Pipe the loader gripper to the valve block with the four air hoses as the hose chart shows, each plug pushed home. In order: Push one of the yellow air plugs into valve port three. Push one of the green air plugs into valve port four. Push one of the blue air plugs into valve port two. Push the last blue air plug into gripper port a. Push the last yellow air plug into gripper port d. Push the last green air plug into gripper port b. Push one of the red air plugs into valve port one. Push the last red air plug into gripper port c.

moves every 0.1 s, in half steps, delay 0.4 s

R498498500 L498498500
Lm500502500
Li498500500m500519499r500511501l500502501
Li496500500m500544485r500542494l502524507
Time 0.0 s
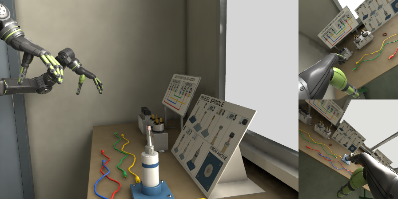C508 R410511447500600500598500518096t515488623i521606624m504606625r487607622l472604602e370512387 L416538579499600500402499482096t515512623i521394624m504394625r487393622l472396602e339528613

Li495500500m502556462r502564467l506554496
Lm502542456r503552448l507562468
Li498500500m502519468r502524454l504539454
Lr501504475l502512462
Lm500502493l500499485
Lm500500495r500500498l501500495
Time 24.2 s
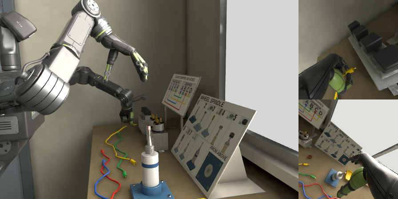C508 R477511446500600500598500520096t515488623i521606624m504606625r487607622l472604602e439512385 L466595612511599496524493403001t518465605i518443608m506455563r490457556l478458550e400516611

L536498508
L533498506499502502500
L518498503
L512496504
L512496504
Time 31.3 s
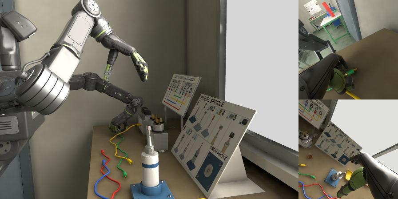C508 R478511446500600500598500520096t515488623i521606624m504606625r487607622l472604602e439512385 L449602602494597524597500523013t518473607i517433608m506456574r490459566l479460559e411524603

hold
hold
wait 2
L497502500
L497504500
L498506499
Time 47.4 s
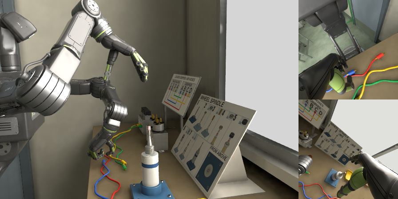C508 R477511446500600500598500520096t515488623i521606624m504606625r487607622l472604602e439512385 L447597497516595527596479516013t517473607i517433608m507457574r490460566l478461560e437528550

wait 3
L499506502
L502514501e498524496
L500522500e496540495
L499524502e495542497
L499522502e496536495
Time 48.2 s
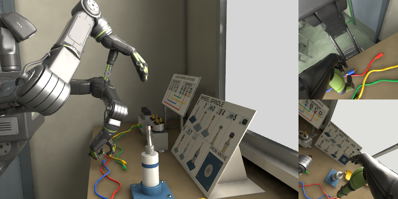C508 R478511446500600500598500520096t515488623i521606624m504606625r487607622l472604602e439512385 L447597497516595527596479516013t517473607i517433608m507457574r490460566l478461560e437528550

L499516502e496524499
Le498514496
hold
hold
hold
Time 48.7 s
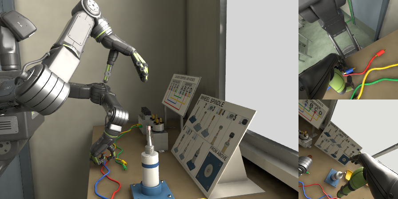C508 R478511446500600500598500520096t515488623i521606624m504606625r487607622l472604602e439512385 L448603497516595527596479516013t517473607i517433608m507457574r490460566l478461560e436536550

Lt500495500i500505500
hold
hold
Lt500498500i500505500
Li500505500
Lt500502500
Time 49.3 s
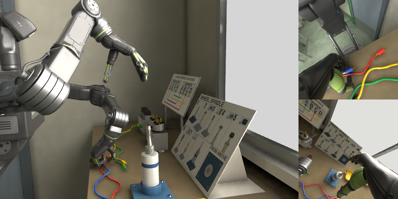C508 R478511446500600500598500520096t515488623i521606624m504606625r487607622l472604602e439512385 L448604497516595527596479516012t517472607i517434608m507457574r490460566l478461560e435538550

Lt500504500i500505500
Li500505500
Li500505500
Lt501500500
Lt501494498i501504497m500500499r500500499l500500499
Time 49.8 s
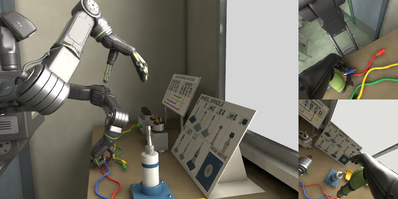C508 R478511446500600500598500520096t515488623i521606624m504606625r487607622l472604602e439512385 L448604497516595527596479516004t517468607i518441608m507457574r490460566l478461560e435538550

Lt501490496i502507495m500500497r500500497l501500497
Lt501487495i502510493
Lt500490494i502511492m500500497r500500497
L499486504t500489494i501514491m500500497r500500497l501500498
L501464508500502500500m500500497r500500497l500500498e502494504
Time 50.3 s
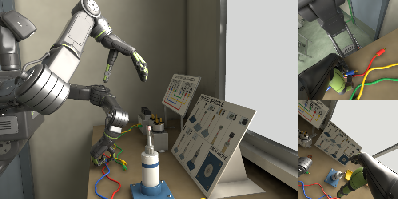C508 R478511446500600500598500520096t515488623i521606624m504606625r487607622l472604602e439512385 L448604497516595527596479516004t518471607i519446608m507457574r490460566l478461560e435538550

L513450526500508500500i501514492m500500497r500500497l500500498
L532446555500516500500m500500497r500500497l500500498
L547444572498522499500e502454536
L549446576497524500500i502514491m500500497r500499497l500499498e501440533
L548448578500524500500t500491495i502512492m500500497l500499498e500434532
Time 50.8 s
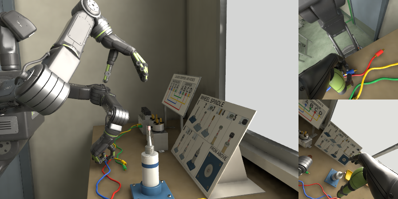C508 R478511446500600500598500520096t515488623i521606624m504606625r487607622l472604602e439512385 L448600498516595527597479516002t518467607i520445609m507457569r490460562l479461556e435537551

L543450577500522500500t499495496i501509494e494436530
Re500502500 L536456581498524499500t499496497i501508495m500499498r499499499l500499499e491448537
L525468589498530499500l500499499e484464550
L515480596498534499500r499499499e480464557
L505494604500536500500m500499499r500498499e471462562
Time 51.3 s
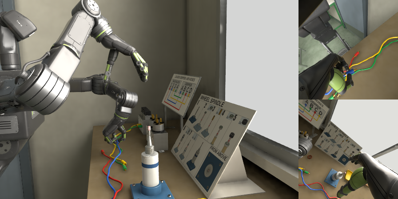C508 R478511446500600500598500520096t515488623i521606624m504606625r487607622l472604602e439512385 L460587515521595522598479497002t518467607i519445609m507456565r490459558l479460552e435524561

L500496608498538499500t500495497i502510494
L497498605498538499500t499494496i502510493
L497496605498538499500t500493496i503511493
L497498605500538500500t500492495i503512492
L498498606500538500500t499493496i502511493
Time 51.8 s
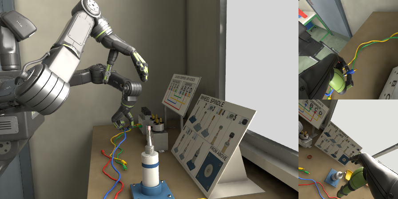C508 R478511446500600500598500520096t515488623i521606624m504606625r487607622l472604602e439512385 L467580539527595514593479470002t518467607i518445609m507455563r490458556l478459551e430512576

L498498606498538499500t499496497i502509495
L497502605498538499500i501509494e440496561
L494506606498538499500i498508495e439498555
L495510604498538499500i501509494e436508553
L492516605500538500500t500495496i502510494e437518548
